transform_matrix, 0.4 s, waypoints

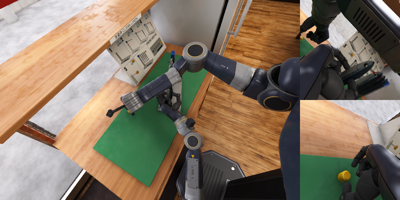R 622 -23 33, 0 0 -100, 87 -50 0, 22, tips 17 21 106, 16 73 108, 6 43 74, -10 40 66, -21 39 60. L 437 -137 161, 37 -92 11, -93 -38 1, 13, tips 17 -28 107, 17 -66 108, 7 -45 63, -10 -43 56, -22 -42 51. Base. Camera 262 223 695, 36 -43 -83, -85 -51 -10
right matrix: 0.500 0.866 0.002 0.622 0.866 -0.500 -0.003 -0.023 -0.001 0.003 -1.000 0.033; gripper: 0.022; thumb: 0.017 0.021 0.106; index: 0.016 0.073 0.108; middle: 0.006 0.043 0.074; ring: -0.010 0.040 0.066; little: -0.021 0.039 0.060
left matrix: -0.033 -0.927 0.374 0.437 0.109 -0.376 -0.920 -0.137 0.993 0.010 0.114 0.161; gripper: 0.013; thumb: 0.017 -0.028 0.107; index: 0.017 -0.066 0.108; middle: 0.007 -0.045 0.063; ring: -0.010 -0.043 0.056; little: -0.022 -0.042 0.051
base: 0.000 0.000 0.000

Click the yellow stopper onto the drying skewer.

right matrix: 0.499 0.867 0.003 0.622 0.867 -0.499 -0.002 -0.023 -0.001 0.003 -1.000 0.014; thumb: 0.017 0.021 0.107; ring: -0.010 0.040 0.065
left matrix: -0.032 -0.925 0.379 0.445 0.116 -0.380 -0.918 -0.156 0.993 0.014 0.120 0.162; gripper: 0.000; thumb: 0.017 -0.034 0.104; index: 0.018 -0.060 0.105; middle: 0.007 -0.044 0.064; ring: -0.010 -0.042 0.056
